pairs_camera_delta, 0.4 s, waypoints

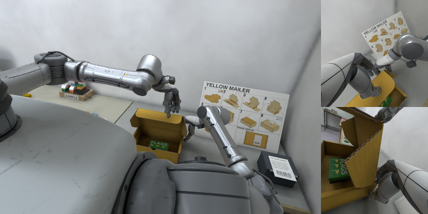R 110 145 930, -30 82 49, -55 -57 61, 30, tips 15 28 134, 25 73 135, 7 74 135, -11 74 132. L 51 21 794, 11 94 32, -51 33 -79, 41, tips 14 -22 134, 25 -80 135, 6 -79 135, -11 -80 131. Base. Camera 1437, 6 -86 -50

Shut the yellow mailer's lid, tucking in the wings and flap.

R: position x=+49 y=-25 z=-24 rotation rx=-0.3 ry=+0.4 rz=+0.0 grip=+1 thumb thumb_x=+0 thumb_y=+0 thumb_z=+0 index index_x=+0 index_y=+0 index_z=+0 middle middle_x=+0 middle_y=+0 middle_z=+0 | L: position x=-59 y=-20 z=+14 rotation rx=+0.4 ry=+0.0 rz=+0.0 grip=-10 thumb thumb_x=+1 thumb_y=-5 thumb_z=+0 index index_x=+0 index_y=+4 index_z=+0 middle middle_x=+1 middle_y=+5 middle_z=+0 ring ring_x=+0 ring_y=+5 ring_z=+0 | base forward=+0 left=+0 turn_left=+0.0
